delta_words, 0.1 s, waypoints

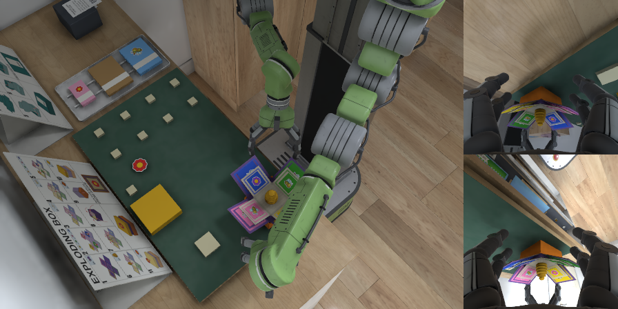R 85 1144 607, -4 91 -41, 100 0 -9, 103, tips 18 -59 147, 18 59 147, -18 59 147, -18 -59 147. L 62 1143 323, 3 91 41, -100 0 9, 103, tips 18 59 147, 18 -60 147, -18 -59 146, -18 60 147. Base. Camera 2085, -3 89 46, 100 3 0

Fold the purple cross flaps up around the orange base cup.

R up 5 near 10 tipaway 0 open 1t500500500i500500500m500500500r500500500 L up 5 away 10 tipaway 0 close 1t500500500i500500500m500500500r500500500 B501500500
